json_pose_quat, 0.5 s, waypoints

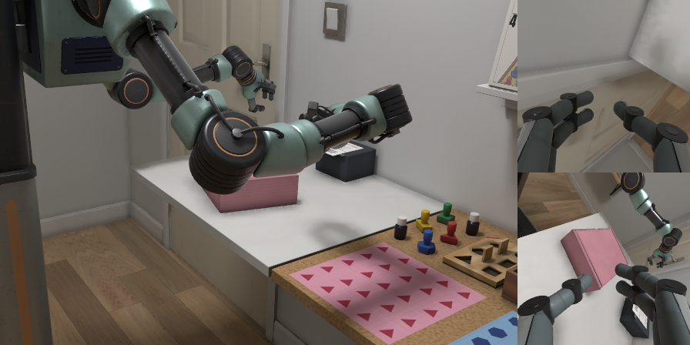R 427 -276 209, -6 89 -46, 49 43 76, 27, tips 0 -23 145, 12 21 147, -12 22 147. L 729 312 122, 68 37 -64, -62 -19 -76, 23, tips 0 20 145, 12 -20 147, -12 -20 146. Base. Camera -291 -1184 561, 52 78 -35, 84 -55 3
{"right": {"position": [0.427, -0.276, 0.209], "rotation": [0.157, -0.199, -0.830, -0.498], "gripper": 0.027, "thumb": [0.000, -0.023, 0.145], "index": [0.012, 0.021, 0.147], "middle": [-0.012, 0.022, 0.147]}, "left": {"position": [0.729, 0.312, 0.122], "rotation": [0.381, -0.746, 0.511, -0.192], "gripper": 0.023, "thumb": [0.000, 0.020, 0.145], "index": [0.012, -0.020, 0.147], "middle": [-0.012, -0.020, 0.146]}, "base": [0.000, 0.000, 0.000]}

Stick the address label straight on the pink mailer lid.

{"right": {"position": [0.429, -0.274, 0.208], "rotation": [0.155, -0.199, -0.829, -0.499], "thumb": [0.000, -0.024, 0.145], "middle": [-0.012, 0.022, 0.146]}, "left": {"position": [0.731, 0.314, 0.119], "rotation": [0.380, -0.744, 0.515, -0.194], "gripper": 0.024, "thumb": [0.000, 0.021, 0.145], "index": [0.012, -0.020, 0.146]}, "base": [-0.017, -0.012, -0.040]}
